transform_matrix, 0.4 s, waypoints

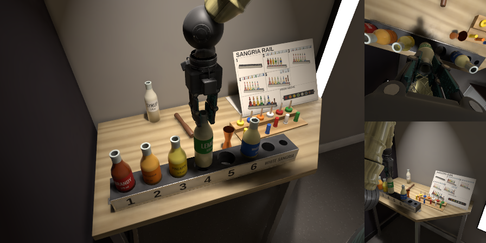R 591 -16 267, 0 0 -100, -30 -95 0, 26. Camera 208 276 623, 68 -40 -61, -55 -84 -6
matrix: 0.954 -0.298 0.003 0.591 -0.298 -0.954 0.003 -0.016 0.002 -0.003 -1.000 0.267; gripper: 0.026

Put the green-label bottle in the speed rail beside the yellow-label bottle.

matrix: 0.954 -0.299 0.005 0.593 -0.299 -0.954 0.002 -0.016 0.004 -0.003 -1.000 0.239; gripper: 0.000
